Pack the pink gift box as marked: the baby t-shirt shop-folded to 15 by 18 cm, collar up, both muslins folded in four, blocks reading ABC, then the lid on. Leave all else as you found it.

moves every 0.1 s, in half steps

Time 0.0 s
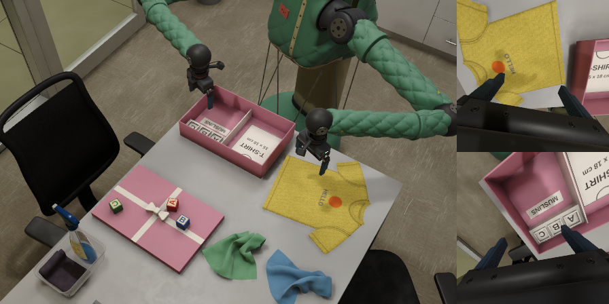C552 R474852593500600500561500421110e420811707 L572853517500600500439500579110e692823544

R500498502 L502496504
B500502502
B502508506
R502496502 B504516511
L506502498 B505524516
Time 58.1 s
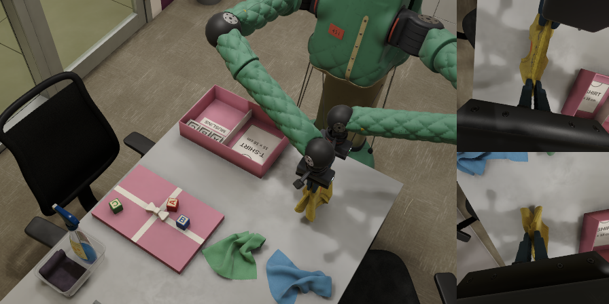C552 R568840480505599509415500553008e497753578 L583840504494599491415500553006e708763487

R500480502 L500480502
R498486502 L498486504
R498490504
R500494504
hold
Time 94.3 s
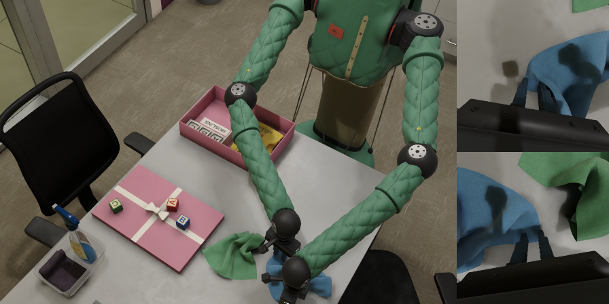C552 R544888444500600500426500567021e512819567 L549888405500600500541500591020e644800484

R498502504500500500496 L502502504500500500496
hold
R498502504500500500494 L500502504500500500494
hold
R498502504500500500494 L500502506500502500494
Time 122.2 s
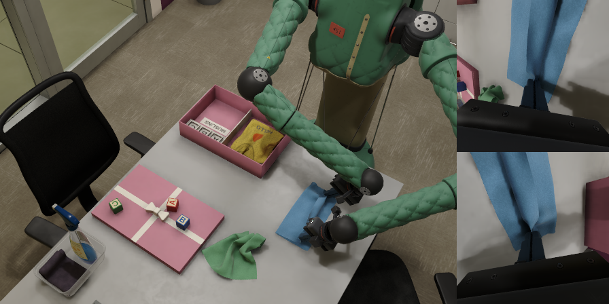C552 R591885504453582532432443547002e522793559 L564885460453582532568557453002e705811486

L502502502
R500498502
hold
L498496502502500500500
hold
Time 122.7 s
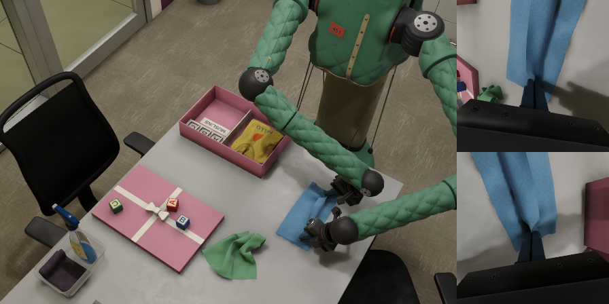C552 R591885504452582532433443546002e523793558 L564885460453582532568557454002e705812486

hold
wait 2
R502498502 L502496500
L504496498
R502500500 L506498496
R502500498 L508498496
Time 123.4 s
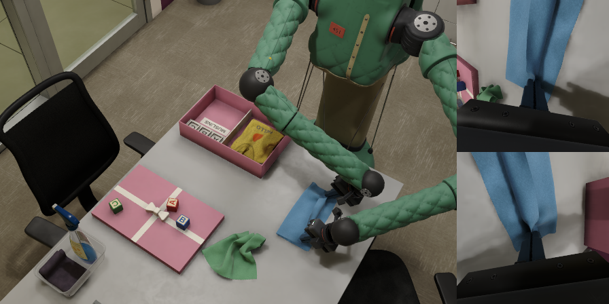C552 R591885503452582532433443546002e524794558 L564885459453582533568557454002e706812486

R502500498 L508498496
R502498500 L506498496
hold
R500498502
hold
L498496502498498502500
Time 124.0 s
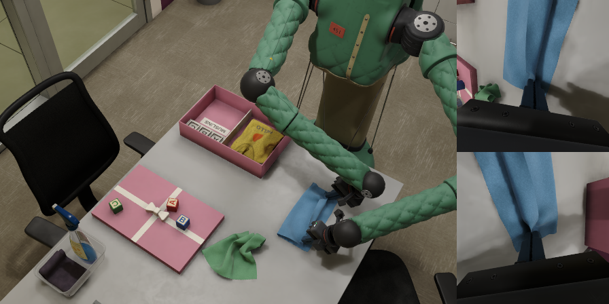C552 R592886503452582532433442546002e525794558 L566886458453582533568557454002e706812486

hold
L500496502500500500500
hold
hold
hold
R500498504500498500514 L500496504500500500514
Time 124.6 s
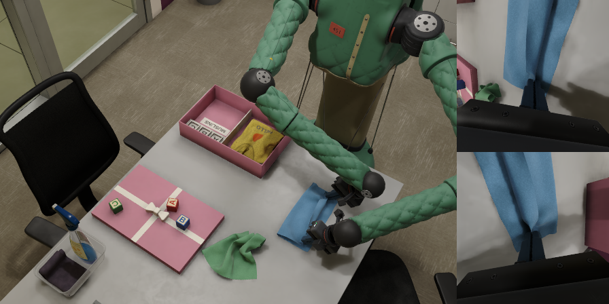C552 R592886503452582532433442546002e525794558 L566886458452582532568558454002e707812486

Le486502497
R500498502 L500496502
hold
hold
R498494502 L500494502
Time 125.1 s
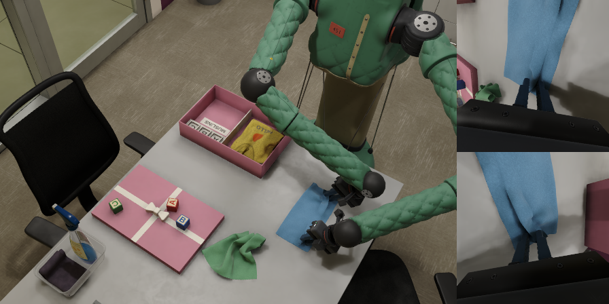C552 R592886503452582532432442546016e525794558 L566886458452582532568558454016e707811486

R500490502500500500505 L500488502500500500505
R502484502e512496495 L502482502
R506480500e518482493 L506478500
R510478496e520486493 L510478496
R512478493e520498493 L512478493
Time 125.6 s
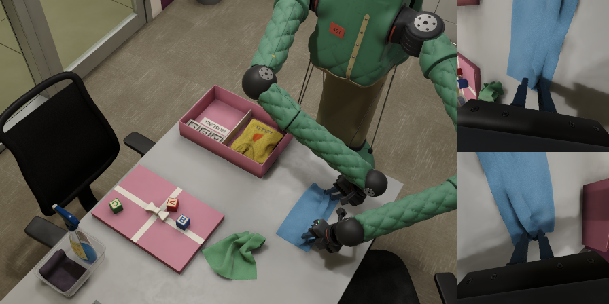C552 R593882502452582532432442546021e526789557 L567882457452582532568558454021e708810486

R512478495498502498500e518500493 L512478495
R512476493e518500493 L510476496500498498500
R510474494496504498500 L510474496500496496500
R512478497494506498500 L512478497500494492500
R510474496492508498500 L510474496500492490500
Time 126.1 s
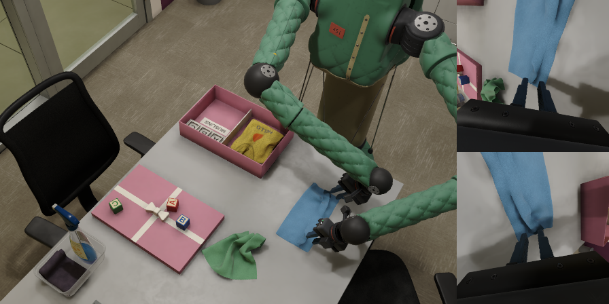C552 R596876500454583531433445549021e528786556 L570876455454583531570556456021e711807486

R510478496490510496500 L510476496499490488500
R508478496488512495500 L510476496501488488500
R508478498488514495500 L508478496501486488500
R506482500490512496500 L506482498499490488500
R504488500494506496500 L504488502500494492500e484490495
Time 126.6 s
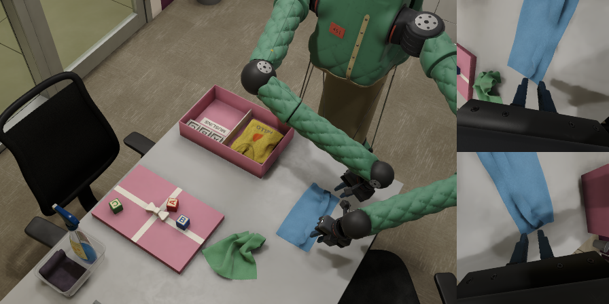C552 R599872498460588527437453562021e525784557 L573871453460588527580548464021e710802486

L502492502
hold
hold
hold
R498496504498502500503 L498496504500498498503
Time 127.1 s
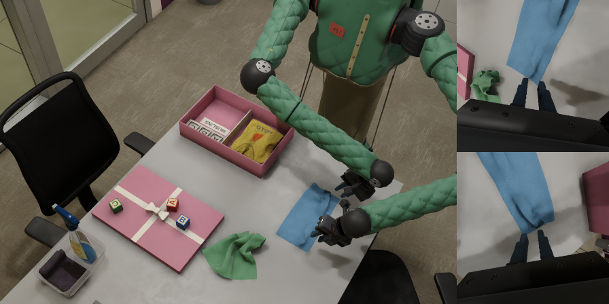C552 R599871498462588526437454563021e524784558 L573871453461588526582546466021e710800486

R494496504496506500506 L494496506500494496504
R492496506492508498500 L492496508502490492500
R488498507490512496505 L490496510502486490508
R484498509488516497500 L487498513501480486500
R482498509486520497505 L485498515501476484508
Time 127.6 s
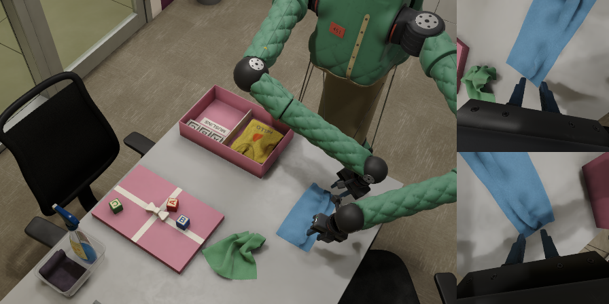C552 R596871499466591522444461573037e519783560 L570871455466591523590539478032e707799484

R482498509486520495500 L483496517503474484500
R480498509486522493504 L485498517503472484503
R482498511488520495500 L485498515501472484500e459486490
R482498509488520495503 L485498515499472484500e457484490
R482500509488520493500 L485498515499472484500e460492492
